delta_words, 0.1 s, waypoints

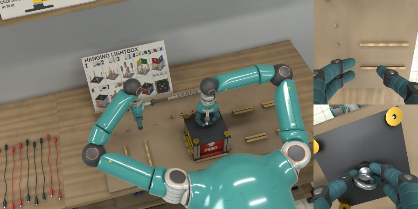R 114 1371 1007, -2 100 0, -100 -2 4, 16, tips 0 -19 146, 12 13 147, -12 13 147. L -182 1344 999, 0 100 0, 18 0 -98, 34, tips 0 26 146, 12 -25 147, -12 -25 146. Base. Camera 1549, -6 77 63, 100 8 0

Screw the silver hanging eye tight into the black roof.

R right 3 near 2 cw 28 close 15t500506497i500495498m500496499 L right 0 tipaway 0 close 1t500500500i500499500m500500500 B500500500
